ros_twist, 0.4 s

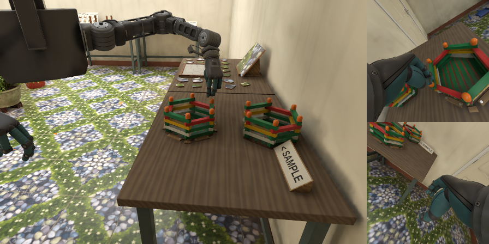R 564 -65 953, 0 0 -100, 51 86 0, 61, tips 15 9 125, 23 84 125, 7 84 125, -10 40 66. L 399 592 936, 0 0 -100, -96 28 0, 0, tips 16 -44 123, 24 -51 126, 6 -48 124, -10 -43 57. Base. Camera 1147 127 1280, -80 37 -48, 42 91 -1

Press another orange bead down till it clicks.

right_twist: {linear: {x: 0.000, y: 0.000, z: 0.000}, angular: {x: 0.00, y: 0.00, z: 0.00}}
right_gripper: {position: 0.060}
right_thumb: {thumb_x: 0.000, thumb_y: 0.000, thumb_z: 0.000}
right_index: {index_x: 0.000, index_y: 0.000, index_z: 0.000}
right_middle: {middle_x: 0.000, middle_y: 0.000, middle_z: 0.000}
right_ring: {ring_x: 0.000, ring_y: 0.000, ring_z: 0.000}
left_twist: {linear: {x: -0.154, y: -0.085, z: 0.012}, angular: {x: 0.00, y: 0.00, z: 0.00}}
left_gripper: {position: 0.000}
left_thumb: {thumb_x: 0.000, thumb_y: -0.006, thumb_z: -0.004}
left_index: {index_x: -0.001, index_y: -0.001, index_z: 0.000}
left_middle: {middle_x: 0.000, middle_y: 0.002, middle_z: 0.000}
left_ring: {ring_x: 0.000, ring_y: 0.000, ring_z: 0.003}
cmd_vel: {linear: {x: 0.000, y: 0.000}, angular: {z: 0.000}}
